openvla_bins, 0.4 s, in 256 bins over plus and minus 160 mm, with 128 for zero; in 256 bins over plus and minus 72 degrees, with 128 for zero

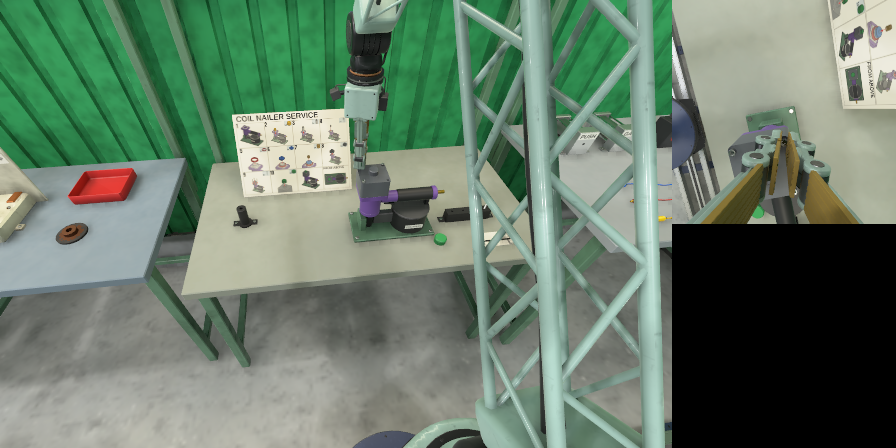R 72 -190 933, 1 68 73, 21 -72 67, 8. Camera 815, 0 -68 -73

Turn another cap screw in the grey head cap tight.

128 128 128 128 146 147 0
